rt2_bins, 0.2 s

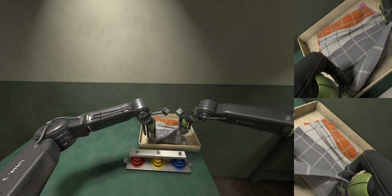R 540 -177 899, -7 8 -99, 99 14 -6, 0, tips 16 46 123, 23 52 126, 8 51 126, -12 47 122, -27 49 109. L 508 -15 885, -25 -14 -96, -96 16 23, 0, tips 15 -41 124, 22 -51 126, 8 -51 126, -12 -47 122, -27 -49 110. Base. Camera 115 2 1308, 90 4 -44, 4 -100 0

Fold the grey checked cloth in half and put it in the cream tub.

0 127 128 127 128 128 128 255 128 128 128 128 128 128 128 128 128 128 128 128 128 128 128 127 128 121 128 129 128 255 128 128 128 128 128 128 128 128 128 128 128 128 128 128 128 128 128 128
